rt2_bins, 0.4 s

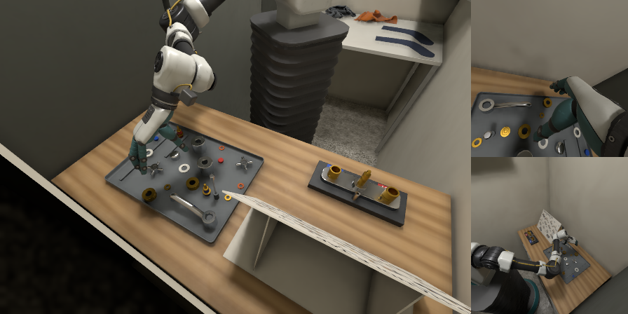R 409 -641 174, 14 5 -99, 23 -97 -2, 96, tips 15 -12 123, 21 106 124, 4 106 125, -13 107 122, -28 104 102. Base. Camera 812 -578 589, -62 20 -76, 35 93 -4

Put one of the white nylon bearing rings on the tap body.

0 106 122 127 125 143 94 0 128 128 128 128 128 128 128 128 128 128 128 128 128 128 128 128 128 128
